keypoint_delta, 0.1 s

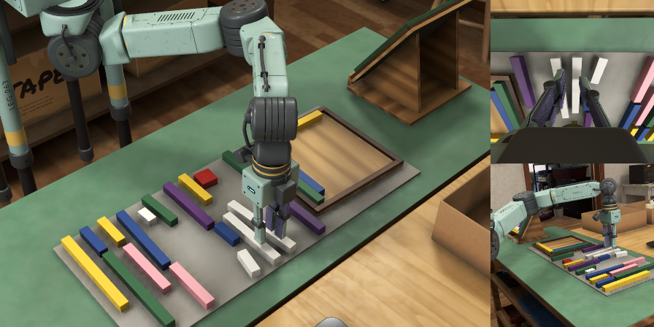R 41 911 867, -2 100 -1, -76 -2 -65, 24. Base. Camera 1769, 0 66 75, 100 0 0

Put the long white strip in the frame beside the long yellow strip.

R495504489503500502503501502 B500500500
